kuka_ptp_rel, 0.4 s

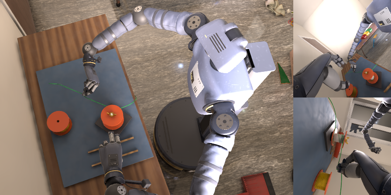R joints 57 41 -71 68 -31 55 17, 628 -114 920, 65 63 -42, -64 75 13, 0, tips 17 44 125, 26 49 125, 8 47 125, -10 43 56, -22 42 51. L joints 80 61 -49 86 139 -85 -63, 499 247 1230, 13 -48 -87, 11 88 -47, 55, tips 15 -12 124, 24 -82 125, 7 -82 125, -10 -40 66, -21 -39 60. Torso joints 713. Base. Camera 429 506 2355, -7 -36 -93, -99 15 1

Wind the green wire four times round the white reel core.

R: PTP_REL {A1 10.06, A2 -11.05, A3 -11.87, A4 -2.91, A5 -7.17, A6 -13.76, A7 21.01}
L: PTP_REL {A1 -0.08, A2 0.00, A3 -0.02, A4 -0.02, A5 -0.01, A6 0.02, A7 -0.09}
L: GRIP(55.6)
